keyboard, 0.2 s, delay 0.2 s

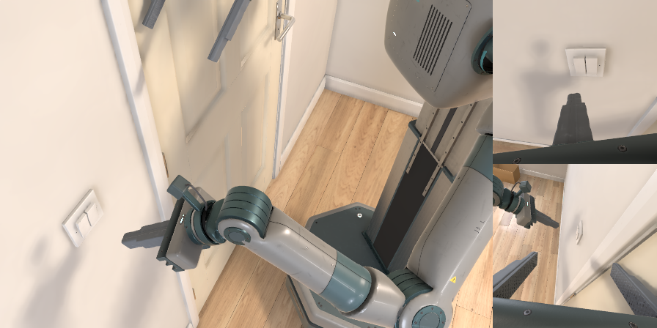R -113 527 685, -45 68 -58, -85 -12 51, 128. L -204 757 408, -78 60 17, 21 0 98, 0. Camera 1968, 0 79 61, 100 0 0

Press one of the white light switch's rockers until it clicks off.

L> a1
